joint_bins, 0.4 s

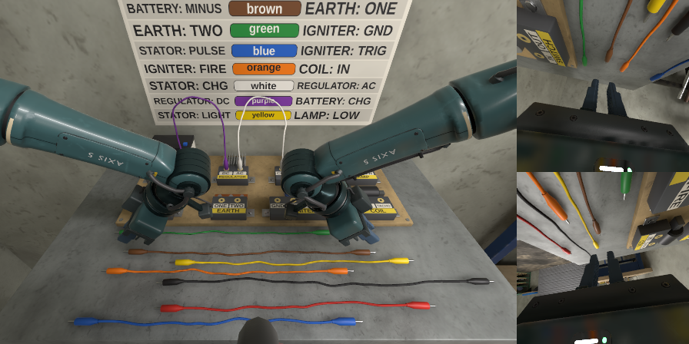R joints 110 17 -129 107 -86 99 -8, 400 -213 75, 0 -70 -71, 100 0 1, 17. L joints 110 24 -129 110 -91 99 -11, 402 250 75, 0 70 -71, -100 0 0, 17. Torso joints 350. Base. Head 0 40. Camera 114 0 468, 76 0 -64, 0 -100 0

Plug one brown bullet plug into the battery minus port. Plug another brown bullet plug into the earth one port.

126 129 129 128 126 130 128 39 127 127 127 129 127 128 129 39 127 128 128 128 128 128
